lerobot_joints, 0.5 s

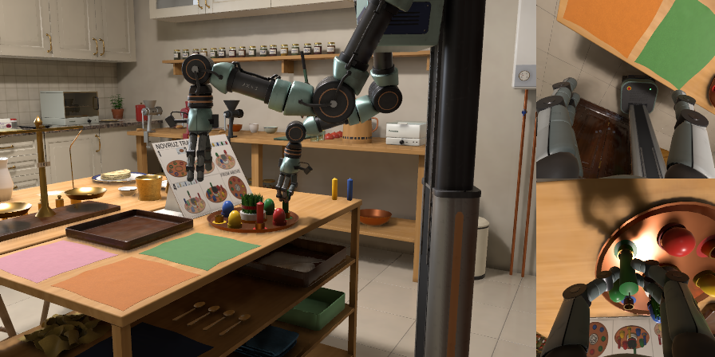R joints -17 23 89 19 -64 -62, 340 -396 839, 14 -7 -99, 46 89 0, 13, tips 0 -15 145, 12 15 146, -12 15 147. L joints 19 -10 89 -10 -108 90, 511 175 1028, 0 0 -100, 0 -100 0, 126, tips 0 75 145, 12 -74 147, -12 -74 147. Torso joints 936. Base. Camera 246 1375 1226, 9 -98 -18, -100 -9 0
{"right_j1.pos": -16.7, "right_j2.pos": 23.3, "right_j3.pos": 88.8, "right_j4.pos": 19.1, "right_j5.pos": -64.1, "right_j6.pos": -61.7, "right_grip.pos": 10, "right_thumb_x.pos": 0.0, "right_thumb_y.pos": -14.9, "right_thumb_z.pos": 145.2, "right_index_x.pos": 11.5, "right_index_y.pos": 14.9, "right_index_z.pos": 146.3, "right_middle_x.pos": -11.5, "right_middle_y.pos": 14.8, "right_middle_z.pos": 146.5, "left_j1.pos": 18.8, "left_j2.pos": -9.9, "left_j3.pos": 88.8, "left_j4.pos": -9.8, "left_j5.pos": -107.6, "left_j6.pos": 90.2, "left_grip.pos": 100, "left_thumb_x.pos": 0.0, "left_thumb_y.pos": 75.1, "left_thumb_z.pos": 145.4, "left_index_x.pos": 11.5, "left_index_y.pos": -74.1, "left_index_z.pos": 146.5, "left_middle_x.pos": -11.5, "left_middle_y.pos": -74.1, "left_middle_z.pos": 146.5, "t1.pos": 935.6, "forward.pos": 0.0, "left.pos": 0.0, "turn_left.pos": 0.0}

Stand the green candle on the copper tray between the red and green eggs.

{"right_j1.pos": -15.9, "right_j2.pos": 22.5, "right_j3.pos": 86.5, "right_j4.pos": 18.6, "right_j5.pos": -62.6, "right_j6.pos": -62.5, "right_grip.pos": 0, "right_thumb_x.pos": 0.0, "right_thumb_y.pos": -4.2, "right_thumb_z.pos": 141.2, "right_index_x.pos": 11.5, "right_index_y.pos": 7.7, "right_index_z.pos": 143.9, "right_middle_x.pos": -11.5, "right_middle_y.pos": 5.8, "right_middle_z.pos": 143.5, "left_j1.pos": 18.8, "left_j2.pos": -9.9, "left_j3.pos": 88.8, "left_j4.pos": -9.8, "left_j5.pos": -107.6, "left_j6.pos": 90.2, "left_grip.pos": 100, "left_thumb_x.pos": 0.0, "left_thumb_y.pos": 75.2, "left_thumb_z.pos": 145.4, "left_index_x.pos": 11.5, "left_index_y.pos": -74.1, "left_index_z.pos": 146.5, "left_middle_x.pos": -11.5, "left_middle_y.pos": -74.1, "left_middle_z.pos": 146.5, "t1.pos": 935.6, "forward.pos": 0.1, "left.pos": 0.0, "turn_left.pos": 0.0}
